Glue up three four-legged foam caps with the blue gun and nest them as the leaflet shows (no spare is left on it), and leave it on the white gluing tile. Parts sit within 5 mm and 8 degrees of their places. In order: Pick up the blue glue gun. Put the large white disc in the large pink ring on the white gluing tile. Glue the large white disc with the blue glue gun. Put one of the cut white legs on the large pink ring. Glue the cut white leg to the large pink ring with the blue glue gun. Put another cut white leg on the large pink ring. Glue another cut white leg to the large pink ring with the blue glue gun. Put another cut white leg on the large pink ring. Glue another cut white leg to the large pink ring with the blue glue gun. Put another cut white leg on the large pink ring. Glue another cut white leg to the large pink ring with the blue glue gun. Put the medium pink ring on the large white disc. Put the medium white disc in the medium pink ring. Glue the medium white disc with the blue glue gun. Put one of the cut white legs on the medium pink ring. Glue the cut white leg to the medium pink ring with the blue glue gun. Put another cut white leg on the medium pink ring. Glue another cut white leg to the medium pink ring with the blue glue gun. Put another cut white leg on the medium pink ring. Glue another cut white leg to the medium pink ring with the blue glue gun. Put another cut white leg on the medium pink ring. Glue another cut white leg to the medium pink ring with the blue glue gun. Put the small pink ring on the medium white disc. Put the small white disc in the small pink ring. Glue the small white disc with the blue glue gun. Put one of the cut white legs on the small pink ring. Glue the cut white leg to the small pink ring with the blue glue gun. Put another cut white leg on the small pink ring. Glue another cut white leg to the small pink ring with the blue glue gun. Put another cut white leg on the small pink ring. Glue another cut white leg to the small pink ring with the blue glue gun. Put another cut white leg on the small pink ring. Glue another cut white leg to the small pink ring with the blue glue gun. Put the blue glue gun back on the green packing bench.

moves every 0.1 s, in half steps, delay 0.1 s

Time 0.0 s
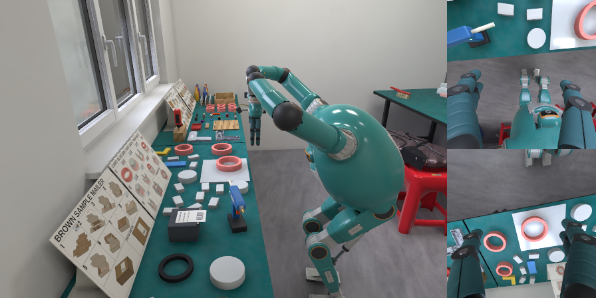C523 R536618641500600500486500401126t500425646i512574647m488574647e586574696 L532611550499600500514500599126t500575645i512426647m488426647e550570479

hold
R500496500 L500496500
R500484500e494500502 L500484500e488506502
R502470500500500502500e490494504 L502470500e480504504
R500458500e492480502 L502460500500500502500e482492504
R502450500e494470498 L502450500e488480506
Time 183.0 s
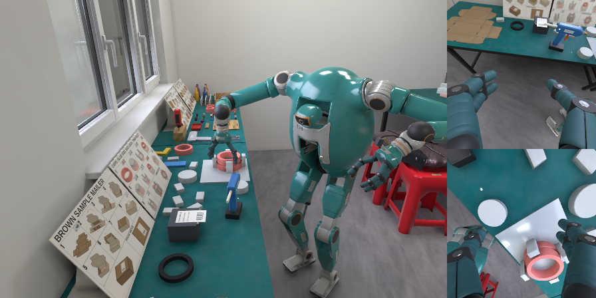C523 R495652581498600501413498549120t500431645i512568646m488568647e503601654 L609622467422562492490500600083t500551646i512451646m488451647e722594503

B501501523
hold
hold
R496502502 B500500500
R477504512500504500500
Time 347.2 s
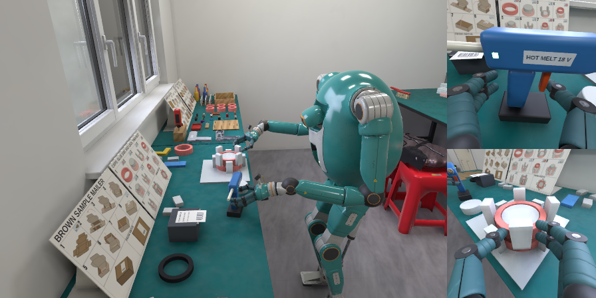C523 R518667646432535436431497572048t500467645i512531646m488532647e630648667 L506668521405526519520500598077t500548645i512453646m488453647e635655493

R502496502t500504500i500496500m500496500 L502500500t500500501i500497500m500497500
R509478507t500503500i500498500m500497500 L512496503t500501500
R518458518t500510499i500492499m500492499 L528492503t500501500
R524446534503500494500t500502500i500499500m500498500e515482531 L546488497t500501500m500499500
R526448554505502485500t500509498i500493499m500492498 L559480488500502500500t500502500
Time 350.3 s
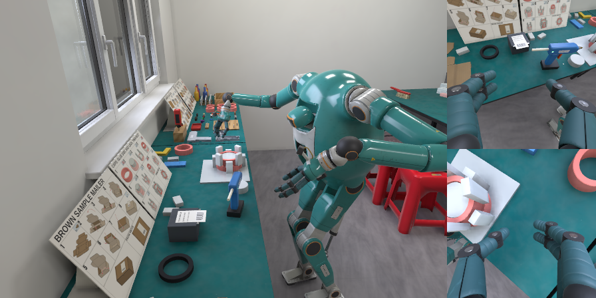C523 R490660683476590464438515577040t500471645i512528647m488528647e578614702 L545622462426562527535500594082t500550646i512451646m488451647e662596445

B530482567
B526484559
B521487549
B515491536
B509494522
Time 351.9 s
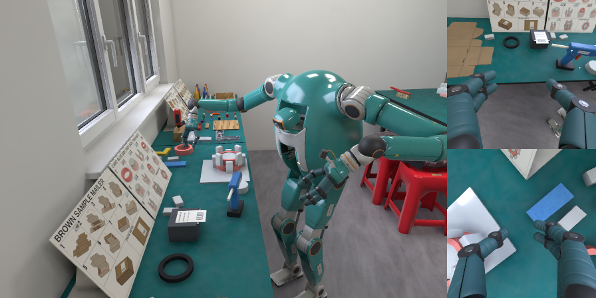C523 R446660650488591460420515558040t500471645i512528647m488528647e525614691 L559622451422562506508500600082t500550646i512451646m488451647e677595466

R481506574528514486500
R477512588532518486500
R474518595537518486500
R478524586534516487500
R482530571528514490500
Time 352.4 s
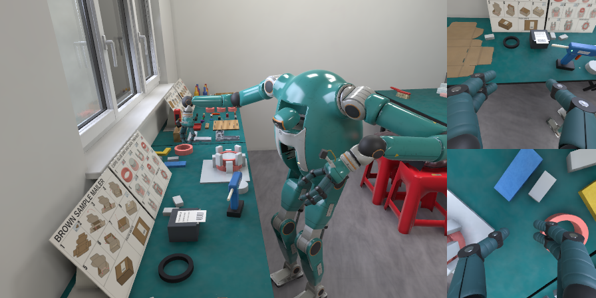C523 R441663672496599486430507571040t500471645i512528647m488528647e517605690 L559622451422562506508500600082t500550646i512451646m488451647e677595466

R487534549518510495500
R492532527
R497520512
R499508502502500501500
hold
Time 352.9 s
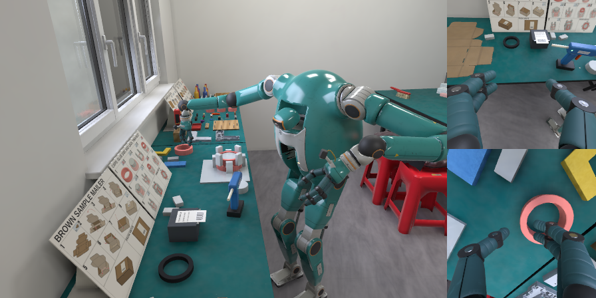C523 R438670684500600499435501576040t500471645i512528647m488528647e512605685 L559622451422562506508500600082t500550646i512451646m488451647e677595466

hold
R500518504
R500536509
R499544506
R498540504
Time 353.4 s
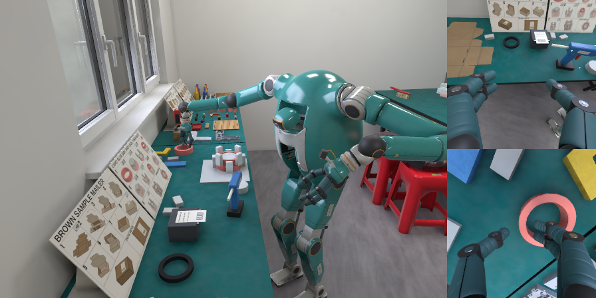C523 R438674684500600500435500576040t500471645i512528647m488528647e512607684 L559622451422562506508500600082t500550646i512451646m488451647e677595466

R499538502
R500534500
R500518500
R500506500
hold
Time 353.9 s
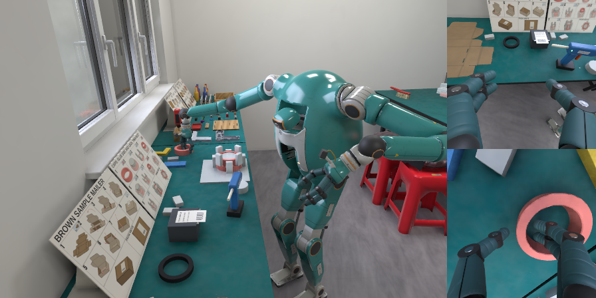C523 R438683685500600500435500576040t500471645i512528647m488528647e511610681 L559622451422562506508500600082t500550646i512451646m488451647e677595466

Rt500504500i500495500m500495500
Rt500505500
Rt500505500i500494500m500495500
Rt500505500i500494500m500495500
Rt500505500i500494500m500495500
Rt500505500i500494500m500495500
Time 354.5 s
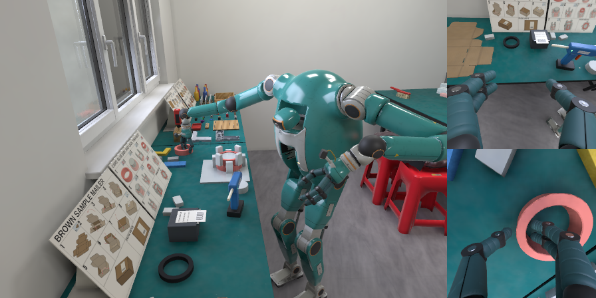C523 R438683685500600500435500576029t500476645i512522647m488522647e511610681 L559622451422562506508500600082t500550646i512451646m488451647e677595466

Rt500505500i500494500m500495500
Rt500505500i500494500m500495500
Rt500505500i500494500m500495500
Rt500505500i500494500m500495500
Rt500501499i500498499m500499499
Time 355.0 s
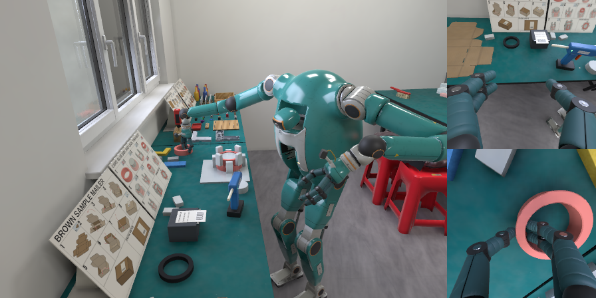C523 R438683685500600500435500576015t500483646i512514647m488516647e511610681 L559622451422562506508500600082t500550646i512451646m488451647e677595466

Rt500505498i500496498m500496498
Rt500508496i500493496m500494497
Rt500510496i500492497m500493498
hold
hold
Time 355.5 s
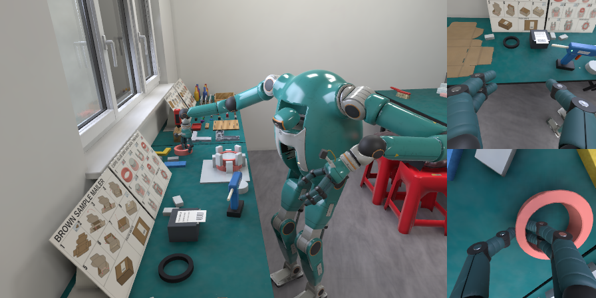C523 R438683685500600500435500576013t500484645i512513647m488514646e511610681 L559622451422562506508500600082t500550646i512451646m488451647e677595466

hold
hold
R502500501
hold
R499500502
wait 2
R501476498500498500500
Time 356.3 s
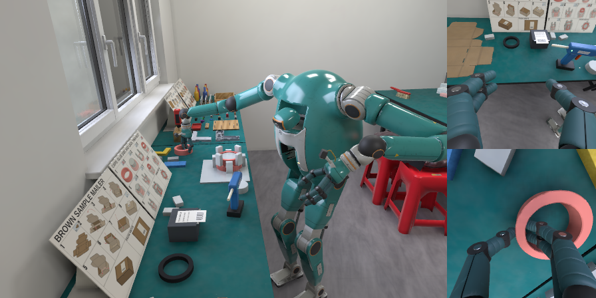C523 R438683685500600500435500576013t500484645i512513647m488514647e511610681 L559622451422562506508500600082t500550646i512451646m488451647e677595466

R502452490
R507440464500500500500
R514444434500502500500
R519450408500504500500
R521458393498506499500
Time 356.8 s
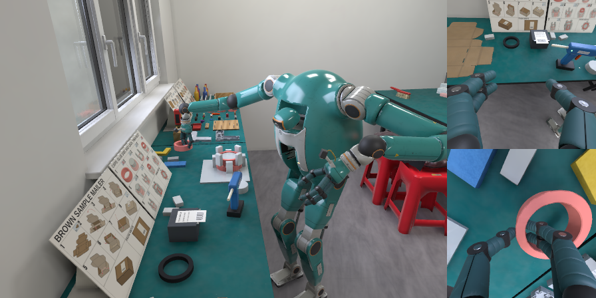C523 R439672677499600500435499576013t500484645i512513647m488514647e513607685 L559622451422562506508500600082t500550646i512451646m488451647e677595466

R521464387498506499500
R522466385498506499500
R523468383499506497500e478508471
R522468381499506497500
R522468381498506499500
